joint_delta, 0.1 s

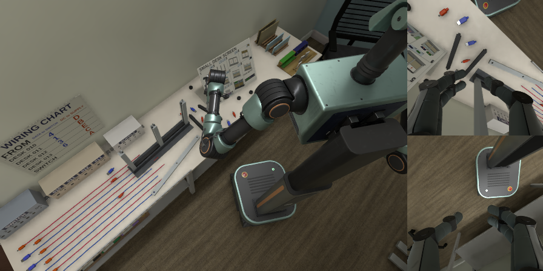R joints -49 9 120 9 -74 -85, 129 -254 85, -5 4 -100, 2 100 4, 45, tips 0 -31 145, 12 30 146, -12 30 146. L joints -10 34 120 27 -105 -9, 362 378 235, 3 12 -99, -91 40 2, 32, tips 0 25 145, 12 -24 147, -12 -24 147. Torso joints 878. Base. Camera -298 534 1271, 43 -8 -90, -19 -98 0

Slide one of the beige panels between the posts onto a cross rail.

R501501499501500500501t500500500i500500500m500500500 L501498500498498499501t500500500i500500500m500500500 B534464490
